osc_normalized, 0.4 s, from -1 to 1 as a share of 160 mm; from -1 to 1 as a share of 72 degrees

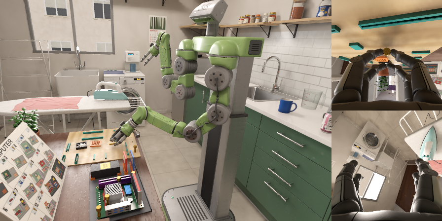R 223 -632 1230, 24 -75 -62, 74 56 -39, 126, tips 18 -74 147, 18 74 147, -18 74 147, -18 -74 147. L 549 -103 797, 69 -14 -71, 20 98 0, 13, tips 18 14 146, 18 -15 146, -18 -8 144, -18 8 144. Base. Camera 583 984 1381, -29 -90 -34, -96 29 4

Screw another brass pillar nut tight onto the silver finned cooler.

[0.000, 0.000, 0.000, 0.000, 0.000, 0.000, -1.00, 0.000, 0.000, 0.000, 0.000, 0.000, 0.000, 0.000, 0.000, 0.000, 0.000, 0.000, 0.000, 0.007, 0.026, 0.104, -0.281, 0.231, 0.190, 1.00, 0.000, -0.015, -0.006, 0.000, 0.027, -0.007, 0.000, 0.024, -0.004, 0.000, -0.025, -0.005, 0.000, 0.000, 0.000]
